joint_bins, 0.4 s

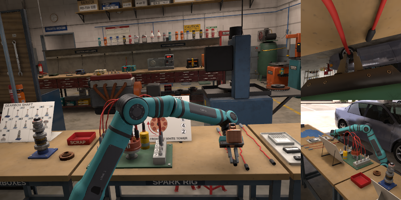R joints 43 28 83 -38 96 127, 527 -624 43, -69 -19 -69, 27 -96 0, 16. Base. Camera -539 -661 598, 90 38 -22, 37 -92 -7

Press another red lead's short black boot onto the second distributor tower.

136 88 164 164 103 124 0 128 128 128
